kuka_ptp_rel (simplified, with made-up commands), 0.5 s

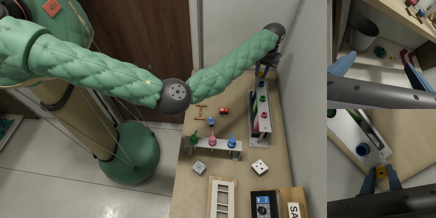R joints 61 10 -71 59 58 -87 167, 918 35 948, -1 -1 -100, -86 52 0, 25. L joints -39 -4 1 113 63 -30 123, 397 130 756, 79 -43 -44, -31 -89 33, 110. Torso joints 920. Base. Camera 640 -683 1693, -19 57 -80, 98 8 -17

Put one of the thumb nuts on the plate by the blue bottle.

R: PTP_REL {A1 1.03, A2 0.34, A3 -2.17, A4 0.02, A5 1.88, A6 0.99, A7 -24.56}
R: GRIP(38.2)
